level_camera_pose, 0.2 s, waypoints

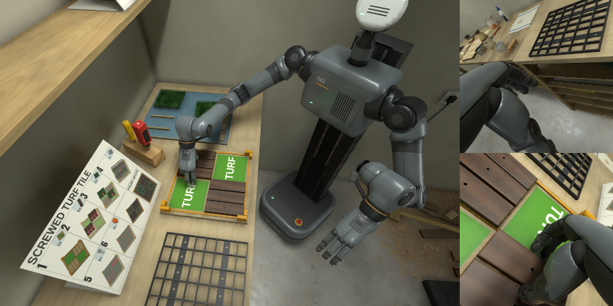R -155 824 575, 3 98 20, -12 20 -97, 55, tips 17 11 123, 27 82 124, 6 83 124, -13 40 63. L 311 694 241, 0 100 0, 77 0 64, 96, tips 17 13 122, 29 -106 123, 6 -107 125, -18 -107 121. Base. Camera 1726, 0 77 63, 100 0 0
R461706394503598520488520403055t500500500i500500500m500500500r500500500 L578674310500600500577500564096t500500500i500500500m500500500r500500500 B500500500

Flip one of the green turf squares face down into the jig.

Rr500500503
